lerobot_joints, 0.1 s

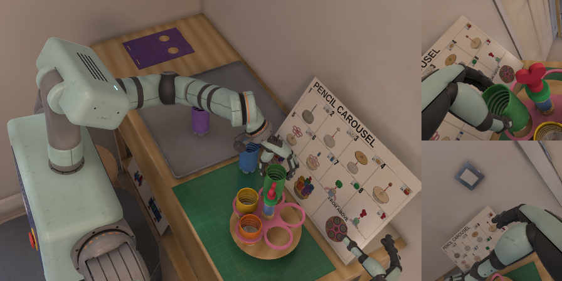R joints 10 79 28 97 -75 66 -131, 495 -403 367, 24 97 -7, 90 -25 -37, 81, tips 13 -10 103, 18 89 104, 3 90 105. L joints 81 22 -46 94 84 -96 76, 512 -100 197, -11 -18 -98, -84 54 0, 49, tips 13 -9 105, 18 -70 105, 4 -70 105. Torso joints 210. Base. Camera 49 -641 1116, 30 58 -75, 89 -45 1
{"right_j1.pos": 9.6, "right_j2.pos": 79.0, "right_j3.pos": 28.3, "right_j4.pos": 96.8, "right_j5.pos": -74.6, "right_j6.pos": 66.2, "right_j7.pos": -131.0, "right_grip.pos": 100, "right_thumb_x.pos": 12.6, "right_thumb_y.pos": -10.4, "right_thumb_z.pos": 103.3, "right_index_x.pos": 17.8, "right_index_y.pos": 89.0, "right_index_z.pos": 104.3, "right_middle_x.pos": 3.4, "right_middle_y.pos": 89.6, "right_middle_z.pos": 105.3, "left_j1.pos": 80.9, "left_j2.pos": 22.2, "left_j3.pos": -46.1, "left_j4.pos": 93.7, "left_j5.pos": 83.7, "left_j6.pos": -96.1, "left_j7.pos": 76.4, "left_grip.pos": 61, "left_thumb_x.pos": 12.7, "left_thumb_y.pos": -8.5, "left_thumb_z.pos": 104.6, "left_index_x.pos": 17.8, "left_index_y.pos": -69.8, "left_index_z.pos": 105.4, "left_middle_x.pos": 3.9, "left_middle_y.pos": -70.0, "left_middle_z.pos": 105.5, "t1.pos": 209.7, "forward.pos": 0.0, "left.pos": 0.0, "turn_left.pos": 0.0}

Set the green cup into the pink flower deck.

{"right_j1.pos": 9.6, "right_j2.pos": 79.0, "right_j3.pos": 28.3, "right_j4.pos": 96.8, "right_j5.pos": -74.7, "right_j6.pos": 66.2, "right_j7.pos": -131.0, "right_grip.pos": 100, "right_thumb_x.pos": 12.6, "right_thumb_y.pos": -10.3, "right_thumb_z.pos": 103.3, "right_index_x.pos": 17.8, "right_index_y.pos": 89.0, "right_index_z.pos": 104.3, "right_middle_x.pos": 3.4, "right_middle_y.pos": 89.6, "right_middle_z.pos": 105.3, "left_j1.pos": 80.6, "left_j2.pos": 22.2, "left_j3.pos": -46.9, "left_j4.pos": 94.5, "left_j5.pos": 82.0, "left_j6.pos": -96.2, "left_j7.pos": 76.6, "left_grip.pos": 58, "left_thumb_x.pos": 12.6, "left_thumb_y.pos": -9.9, "left_thumb_z.pos": 104.5, "left_index_x.pos": 17.7, "left_index_y.pos": -68.8, "left_index_z.pos": 105.4, "left_middle_x.pos": 3.9, "left_middle_y.pos": -69.8, "left_middle_z.pos": 105.4, "t1.pos": 209.7, "forward.pos": 0.0, "left.pos": 0.0, "turn_left.pos": 0.0}
